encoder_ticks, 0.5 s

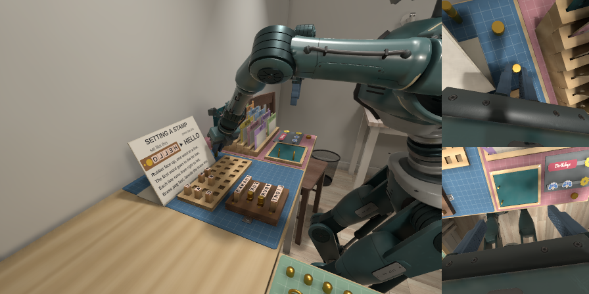R joints 94 40 -77 126 102 -101 88, 331 -119 232, 0 0 -100, 0 -100 0, 110. L joints 97 11 -130 77 -98 28 43, 594 7 36, 43 -30 -85, -58 -82 0, 14. Torso joints 383. Base. Camera 281 717 387, 35 -84 -40, -92 -38 -1
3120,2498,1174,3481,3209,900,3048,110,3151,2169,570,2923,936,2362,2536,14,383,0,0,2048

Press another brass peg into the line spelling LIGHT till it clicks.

3122,2497,1175,3480,3210,900,3049,110,3198,2245,629,3010,952,2414,2476,0,382,0,0,2048
